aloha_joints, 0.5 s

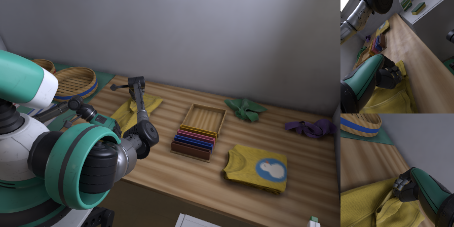R joints 61 1 -44 50 36 -51 -1, 680 34 870, 11 7 -99, 84 53 13, 1, tips 15 42 123, 22 57 125, 4 59 125, -13 58 122, -30 62 111. L joints 31 33 -44 115 68 -70 -34, 369 -7 869, 0 -13 -99, -6 99 -13, 1, tips 15 -41 123, 20 -57 126, 4 -57 124, -14 -61 123, -30 -61 110. Torso joints 274. Base. Camera -257 -536 1680, 71 29 -65, 35 -94 -3
[0.544, 0.578, -0.767, 2.013, 1.190, -1.228, -0.600, 0.01, 0.015, -0.041, 0.123, 0.020, -0.057, 0.126, 0.004, -0.057, 0.124, -0.014, -0.061, 0.123, -0.030, -0.061, 0.110, 1.058, 0.016, -0.761, 0.879, 0.626, -0.885, -0.014, 0.01, 0.015, 0.042, 0.123, 0.022, 0.057, 0.125, 0.004, 0.059, 0.125, -0.013, 0.058, 0.122, -0.030, 0.062, 0.111, 0.274, 0.000, 0.000, 0.000]

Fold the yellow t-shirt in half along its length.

[0.642, 0.549, -0.841, 2.010, 1.097, -1.376, -0.488, 0.36, 0.015, -0.022, 0.124, 0.021, -0.071, 0.125, 0.004, -0.071, 0.125, -0.013, -0.072, 0.121, -0.028, -0.074, 0.109, 1.094, -0.024, -0.758, 0.791, 0.637, -0.857, -0.039, 0.36, 0.015, 0.022, 0.124, 0.021, 0.072, 0.126, 0.004, 0.071, 0.125, -0.012, 0.072, 0.122, -0.027, 0.074, 0.110, 0.274, 0.000, 0.000, 0.000]
